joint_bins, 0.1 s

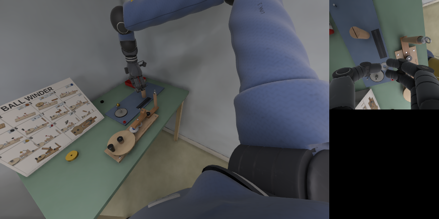R joints 124 31 -119 107 -72 24 -30, 742 -157 170, 1 0 -100, -98 -21 -1, 9, tips 0 -17 159, 15 14 160, -15 14 160. Torso joints 588. Base. Camera 129 -42 577, 63 -32 -70, -45 -89 0

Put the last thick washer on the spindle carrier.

130 128 132 140 129 127 131 0 128 128 128 128 128 128 128 128 128 128 128 128 128
